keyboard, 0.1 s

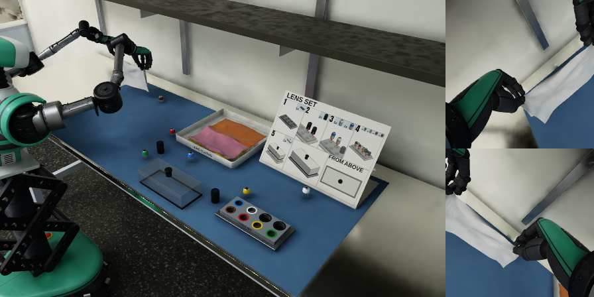R -390 700 1770, 8 98 20, 51 -21 83, 0, tips 16 39 125, 20 52 126, 4 51 126, -13 47 122, -28 49 109. L -537 701 1904, 18 98 11, -76 21 -61, 0, tips 16 -45 122, 21 -59 125, 4 -59 125, -12 -53 122, -27 -55 109. Base. Camera 906, 0 55 83, 100 0 0

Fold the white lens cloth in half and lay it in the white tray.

B 1 -17 0.1
